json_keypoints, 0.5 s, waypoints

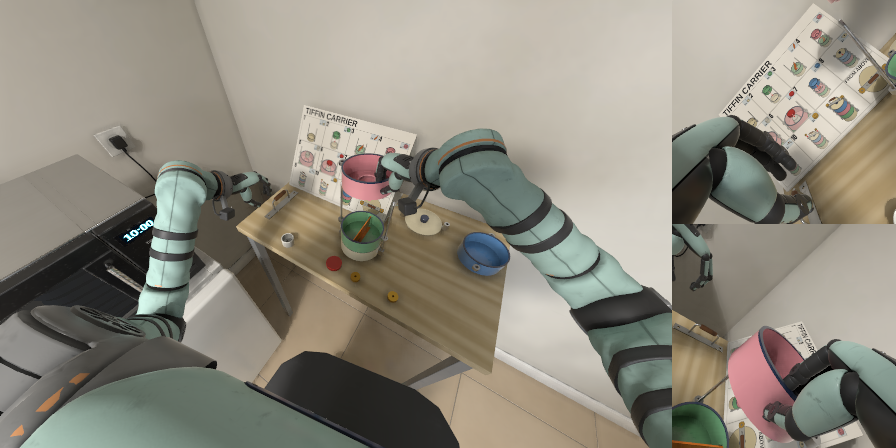R 462 66 285, 22 21 -95, 64 70 31, 0, tips 14 33 103, 17 43 104, 3 43 105. L 433 369 190, 30 -6 -95, -93 20 -31, 25, tips 13 -20 104, 17 -58 105, 3 -58 105. Base. Head 20 47. Camera 84 29 593, 61 23 -75, 34 -94 -1
{"right": {"points": [435.3, 40.1, 399.6, 455.4, 58.8, 282.4, 468.2, 72.9, 288.5], "thumb": [13.5, 33.5, 103.0], "index": [17.2, 42.5, 104.4], "middle": [3.5, 42.6, 105.1]}, "left": {"points": [397.2, 376.3, 304.2, 412.3, 373.1, 183.0, 454.3, 364.1, 196.9], "thumb": [12.6, -20.2, 104.3], "index": [17.2, -58.1, 105.5], "middle": [3.0, -57.9, 105.3]}, "base": [0.0, 0.0, 0.000], "head": [0.349, 0.824]}

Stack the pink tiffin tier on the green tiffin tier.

{"right": {"points": [430.5, 30.7, 345.2, 457.2, 56.7, 230.7, 468.7, 71.1, 238.4], "thumb": [16.7, 62.5, 86.0], "index": [15.9, 21.8, 92.1], "middle": [4.6, 28.6, 96.4]}, "left": {"points": [397.0, 375.8, 304.4, 411.9, 372.8, 183.2, 454.5, 363.6, 197.2], "thumb": [12.5, -20.3, 104.3], "index": [17.1, -58.2, 105.5], "middle": [2.9, -57.6, 105.3]}, "base": [0.1, 0.1, 0.000], "head": [0.347, 0.823]}
